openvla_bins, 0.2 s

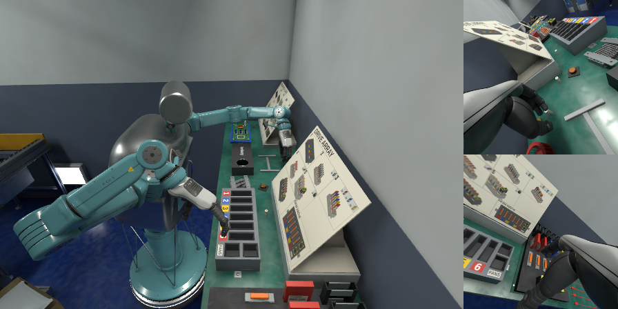R -71 177 603, 3 86 51, 92 18 -34, 96, tips 15 -12 123, 21 106 124, 4 106 125. L 261 15 1160, 3 86 52, -20 -50 84, 22, tips 15 -28 124, 24 -65 125, 7 -65 126. Base. Camera 701, -3 -86 -52

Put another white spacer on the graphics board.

128 128 128 128 128 128 255 128 128 128 128 128 128 128 128 128 138 141 110 128 140 135 57 128 128 128 128 128 128 128 128 128 128 128 128
